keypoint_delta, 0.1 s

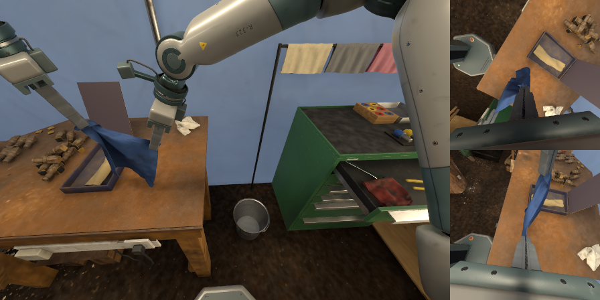R -205 294 346, -47 88 4, -7 -9 99, 2. L -378 220 350, 5 98 19, -73 -9 67, 2. Base. Head -3 42. Camera 591, 0 67 74, 100 0 0

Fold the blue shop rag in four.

R495481499527513510528513501 L500511501510501494497500495 B500500500
